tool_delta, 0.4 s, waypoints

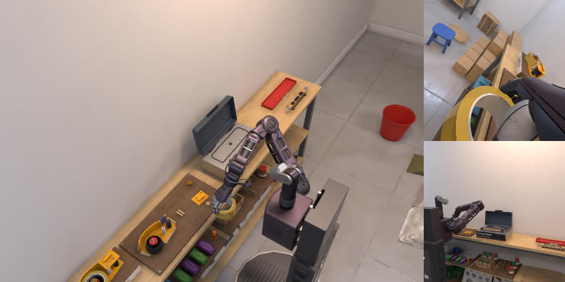R 12 1446 989, 0 100 1, -70 1 -72, 81, tips 14 -22 98, 18 93 101, 4 94 103, -10 90 102, -23 87 86. Base. Camera 2390, -2 72 70, 100 3 0

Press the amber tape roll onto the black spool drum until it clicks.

R500500499500501500500t494517505i499483505m500487502r502488503l500500500 B502618501
